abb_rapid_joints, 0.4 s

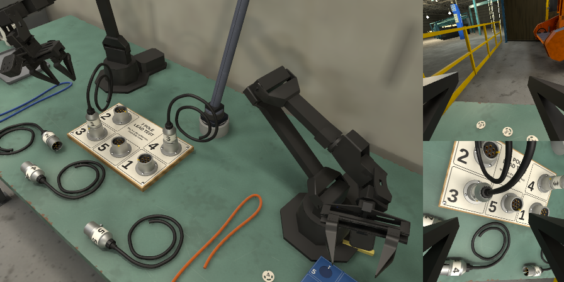R joints 26 8 81 23 101 -3, 357 -242 237, -32 27 -91, -44 81 40, 66. L joints -90 -57 166 94 68 59, 249 609 230, 93 37 -6, 35 -91 -21, 66. Camera 633 660 794, -50 -53 -68, -73 68 1
T_ROB_R: MoveAbsJ [25.6,8.4,80.6,22.8,101.2,-2.6], vmax, fine, tool0;
T_ROB_R: g_MoveTo 66.0;
T_ROB_L: MoveAbsJ [-90.0,-57.3,166.3,93.9,68.3,59.0], vmax, fine, tool0;
T_ROB_L: g_MoveTo 66.0;

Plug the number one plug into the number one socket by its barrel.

T_ROB_R: MoveAbsJ [23.2,16.8,77.0,27.4,107.6,16.7], vmax, fine, tool0;
